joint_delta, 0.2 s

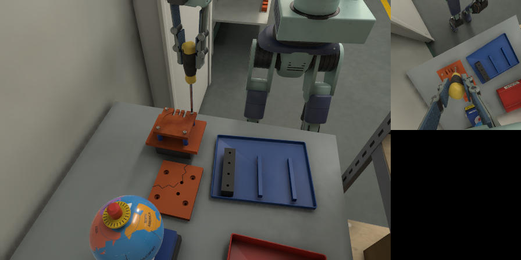R joints 90 52 81 94 -52 80 -165, 411 -333 273, 1 -1 -100, 30 95 -1, 32. Torso joints 396. Base. Camera 902 -241 589, -65 -12 -75, -14 99 -3

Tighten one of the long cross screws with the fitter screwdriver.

R501502497503498496501491 B500500500
